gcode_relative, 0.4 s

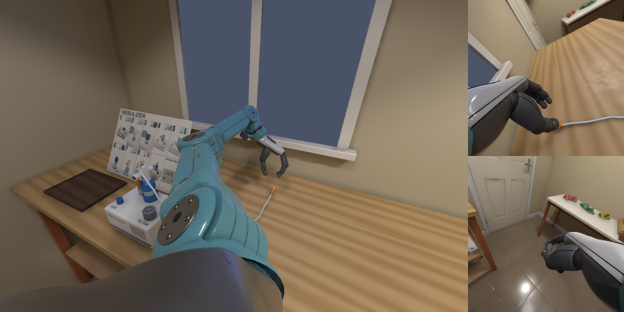R 384 -438 142, -2 37 -93, 96 -26 -13, 0, tips 33 78 94, 28 110 121, 5 40 64. L 270 701 113, -4 -20 -98, -98 20 0, 32, tips 15 -23 125, 24 -71 125, 7 -70 125. Base. Head 85 28. Camera 75 91 516, 8 88 -47, 100 -9 0

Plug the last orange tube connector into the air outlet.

T2 G91 G1 X8.6 Y10.4 Z-57.0 A8.9 B-1.5 C-7.5 S32.2
